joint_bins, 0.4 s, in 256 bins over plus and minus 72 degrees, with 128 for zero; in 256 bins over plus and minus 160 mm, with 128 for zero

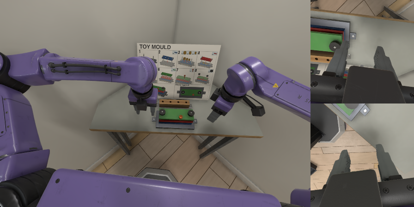R joints 93 64 98 128 56 121 146, 389 -208 987, 0 0 -100, 84 -54 0, 50. L joints 111 38 81 123 -42 -102 -67, 372 74 988, 1 -1 -100, 1 100 -1, 50. Torso joints 718. Base. Camera 120 8 1423, 56 6 -83, 11 -99 0

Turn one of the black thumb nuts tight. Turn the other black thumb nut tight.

128 129 128 129 128 128 128 136 128 129 128 129 128 128 128 135 128 128 128 128
